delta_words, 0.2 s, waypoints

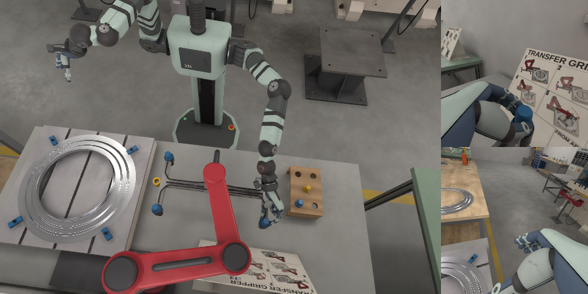R -540 721 655, -35 82 -45, -61 16 77, 81, tips 13 -10 103, 18 89 104, 3 90 105, -11 90 102. L 203 990 194, -41 61 -68, -85 1 52, 21, tips 13 -20 105, 20 -55 105, 6 -54 105, -8 -36 47. Base. Camera 1201, 2 89 45, 100 -3 0

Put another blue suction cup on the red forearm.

R right 0 tipaway 0 L right 2 up 8 away 3 tipaway 0 open 1t501499500i500499500m500499500r500500500 B500500500
